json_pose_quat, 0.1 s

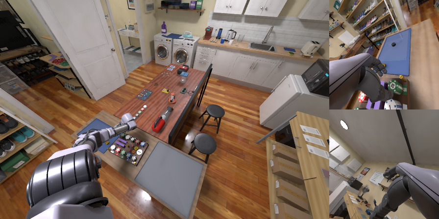R 317 -250 429, 88 0 -47, 47 0 88, 96, tips 15 -12 123, 26 105 124, 5 106 125, -16 106 122, -40 102 103. L 124 707 124, 0 1 -100, 94 -34 0, 47, tips 15 -16 124, 23 -78 125, 5 -78 126, -11 -40 66, -27 -38 59. Base. Head 59 48. Camera 200 68 998, 34 57 -75, 86 -51 0
{"right": {"position": [0.317, -0.250, 0.429], "rotation": [0.363, 0.607, 0.606, 0.363], "gripper": 0.096, "thumb": [0.015, -0.012, 0.123], "index": [0.026, 0.105, 0.124], "middle": [0.005, 0.106, 0.125], "ring": [-0.016, 0.106, 0.122], "little": [-0.040, 0.102, 0.103]}, "left": {"position": [0.124, 0.707, 0.124], "rotation": [0.003, -0.818, -0.575, -0.001], "gripper": 0.047, "thumb": [0.015, -0.016, 0.124], "index": [0.023, -0.078, 0.125], "middle": [0.005, -0.078, 0.126], "ring": [-0.011, -0.040, 0.066], "little": [-0.027, -0.038, 0.059]}, "base": [0.000, 0.000, 0.000], "head": [1.034, 0.841]}

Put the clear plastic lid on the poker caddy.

{"left": {"position": [0.124, 0.707, 0.133], "rotation": [0.001, -0.818, -0.575, 0.000], "thumb": [0.015, -0.015, 0.124], "index": [0.024, -0.078, 0.125], "middle": [0.005, -0.079, 0.126], "ring": [-0.012, -0.040, 0.065]}, "head": [1.031, 0.841]}
